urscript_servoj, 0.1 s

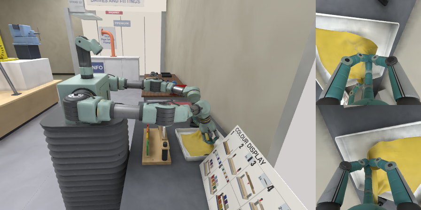R joints 87 10 -98 51 -125 77 63, 726 -97 78, 37 -2 -93, -72 63 -30, 2, tips 0 -8 145, 7 5 144, -9 5 143. L joints 87 6 -89 48 -132 87 55, 719 57 109, 34 -1 -94, 76 59 27, 0, tips 0 7 144, 5 -2 142, -11 -5 144. Torso joints 341. Base. Camera 334 -842 617, 8 93 -37, 100 -8 1
servoj([1.5193, 0.1734, -1.7158, 0.8890, -2.1856, 1.3517, 1.1014]) # right
rq_move(251) # right
set_thumb([0.000, -0.008, 0.145]) # right
set_index([0.007, 0.005, 0.144]) # right
set_middle([-0.009, 0.005, 0.143]) # right
servoj([1.5149, 0.1040, -1.5580, 0.8450, -2.2983, 1.5120, 0.9681]) # left
rq_move(255) # left
set_thumb([0.000, 0.007, 0.144]) # left
set_index([0.005, -0.002, 0.142]) # left
set_middle([-0.011, -0.005, 0.144]) # left
set_torso([0.341])
set_base([0.000, 0.000, 0.0000])

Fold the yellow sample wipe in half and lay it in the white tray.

servoj([1.5183, 0.1920, -1.7188, 0.9275, -2.1799, 1.3617, 1.0962]) # right
rq_move(248) # right
set_thumb([0.000, 0.007, 0.136]) # right
set_index([-0.012, -0.007, 0.131]) # right
set_middle([0.007, -0.004, 0.132]) # right
servoj([1.5093, 0.1216, -1.5611, 0.8908, -2.2963, 1.5367, 1.0019]) # left
rq_move(252) # left
set_thumb([0.000, -0.006, 0.136]) # left
set_index([-0.009, 0.005, 0.132]) # left
set_middle([0.008, 0.004, 0.132]) # left
set_base([0.000, 0.000, -0.0004])
